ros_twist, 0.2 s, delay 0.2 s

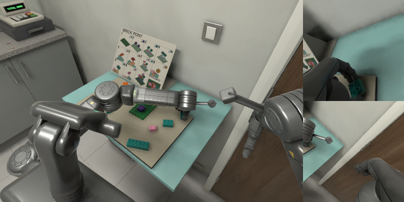R 421 -318 295, 0 0 -100, 100 0 0, 96, tips 15 -12 123, 21 106 124, 4 106 125, -13 107 122, -28 104 102. L 628 -66 35, 0 0 -100, -89 -45 0, 34, tips 15 -21 124, 24 -70 125, 6 -71 125, -10 -40 66, -22 -39 59. Base. Camera 58 -241 681, 61 39 -69, 53 -85 -1

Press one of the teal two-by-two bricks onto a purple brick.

right_twist: {linear: {x: 0.000, y: 0.000, z: 0.000}, angular: {x: 0.00, y: 0.00, z: 0.00}}
right_gripper: {position: 0.096}
right_thumb: {thumb_x: 0.000, thumb_y: 0.000, thumb_z: 0.000}
right_index: {index_x: 0.000, index_y: 0.000, index_z: 0.000}
right_middle: {middle_x: 0.000, middle_y: 0.000, middle_z: 0.000}
right_ring: {ring_x: 0.000, ring_y: 0.000, ring_z: 0.000}
right_little: {little_x: 0.000, little_y: 0.000, little_z: 0.000}
left_twist: {linear: {x: 0.000, y: 0.003, z: 0.008}, angular: {x: 0.00, y: 0.00, z: 0.00}}
left_gripper: {position: 0.014}
left_thumb: {thumb_x: 0.000, thumb_y: 0.016, thumb_z: 0.001}
left_index: {index_x: 0.000, index_y: -0.008, index_z: 0.001}
left_middle: {middle_x: 0.000, middle_y: 0.021, middle_z: 0.000}
left_ring: {ring_x: 0.000, ring_y: 0.000, ring_z: 0.000}
left_little: {little_x: 0.000, little_y: 0.000, little_z: 0.000}
cmd_vel: {linear: {x: 0.000, y: 0.000}, angular: {z: 0.00}}
